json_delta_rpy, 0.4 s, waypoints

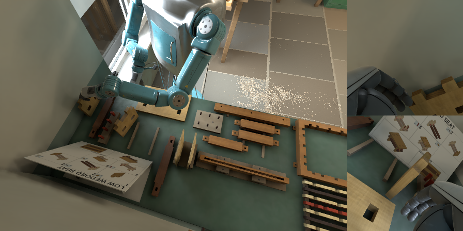R 378 45 67, 7 4 -100, 92 39 8, 60, tips 15 9 125, 21 84 126, 4 84 125. L 586 -10 176, 12 -34 -93, -78 55 -30, 32, tips 15 -24 124, 21 -69 125, 4 -72 125. Base. Camera 531 613 860, -24 -37 -90, -77 63 -5

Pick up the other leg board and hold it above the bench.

{"right": {"position": {"x": 0.0, "y": -0.1, "z": 0.0}, "grip": 0.63, "thumb": {"thumb_x": 0.1, "thumb_y": 0.3, "thumb_z": -0.5}, "index": {"index_x": 0.0, "index_y": 0.4, "index_z": 0.0}, "middle": {"middle_x": 0.0, "middle_y": -0.3, "middle_z": 0.0}}, "left": {"position": {"x": 20.5, "y": -76.5, "z": -15.6}, "rotation": {"roll": 9.0, "pitch": -6.3, "yaw": -17.2}, "grip": 0.36, "thumb": {"thumb_x": 0.0, "thumb_y": 2.3, "thumb_z": 0.9}, "index": {"index_x": 0.0, "index_y": -2.3, "index_z": 1.0}, "middle": {"middle_x": 0.0, "middle_y": 1.4, "middle_z": -0.2}}, "base": {"forward": -0.1, "left": -0.1, "turn_left": 0.0}}
